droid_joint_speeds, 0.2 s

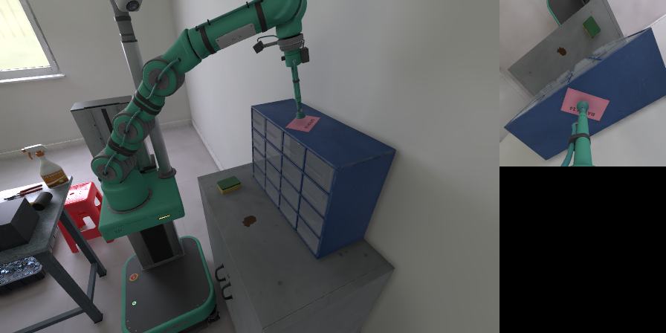R joints -65 39 -8 40 -40 119 -40, 343 617 385, 9 20 -98, -91 42 0, 40. Torso joints 568. Camera 925 186 670, -76 32 -56, 41 91 -3

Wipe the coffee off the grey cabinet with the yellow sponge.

[0.00, -0.67, 0.15, 0.73, 0.14, -0.32, 0.40, 0.00, -0.001]
